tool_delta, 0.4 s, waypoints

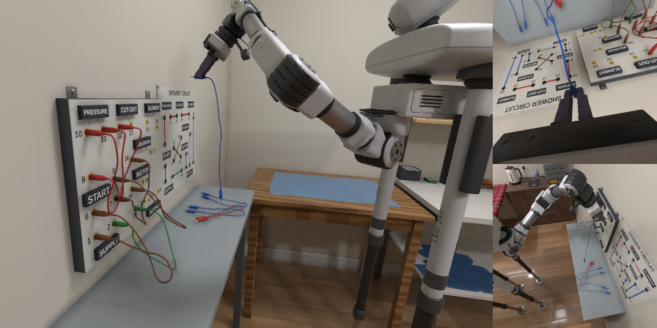R -149 -61 907, -58 81 7, -14 -1 -99, 11. Base. Camera 1247, 1 24 97, 100 -6 0

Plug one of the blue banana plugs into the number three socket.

R500500501500500500490 B500500500
